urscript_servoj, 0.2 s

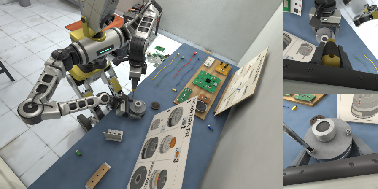R joints 83 55 -102 129 -152 31 58, 440 -51 804, 57 66 -50, 76 -65 0, 92. L joints 139 -3 -117 73 -35 85 101, 403 -55 993, 0 -1 -100, -65 76 0, 32. Torso joints 238. Base. Camera 749 -440 1538, -39 51 -77, 71 69 10
servoj([1.4548, 0.9668, -1.7726, 2.2594, -2.6570, 0.5483, 1.0068]) # right
rq_move(41) # right
servoj([2.4301, -0.0457, -2.0389, 1.2706, -0.6023, 1.4792, 1.7572]) # left
rq_move(180) # left
set_torso([0.238])
set_base([0.000, 0.000, 0.0000])

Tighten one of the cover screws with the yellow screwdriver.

servoj([1.4548, 0.9665, -1.7722, 2.2597, -2.6570, 0.5494, 1.0072]) # right
rq_move(51) # right
servoj([2.3529, -0.0138, -1.9279, 1.2699, -0.7181, 1.5317, 1.2916]) # left
rq_move(214) # left
set_base([0.000, 0.000, -0.0002])
